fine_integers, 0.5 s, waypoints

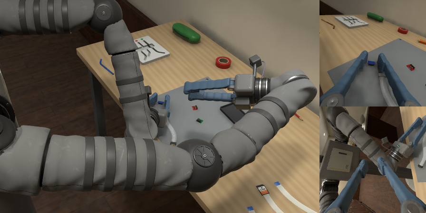R 530 -113 230, -69 68 -26, 51 19 -84, 26. L 561 109 25, 64 72 -28, 75 -66 0, 27. Camera 110 -704 799, 36 66 -66, 89 -46 3
53013,-11293,22955,-14594,-11149,1957,2636,56116,10907,2464,-19906,-8966,-14946,2655

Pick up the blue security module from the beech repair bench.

53014,-11294,22958,-14593,-11150,1957,2635,56119,10905,1780,-19956,-8931,-14857,1562
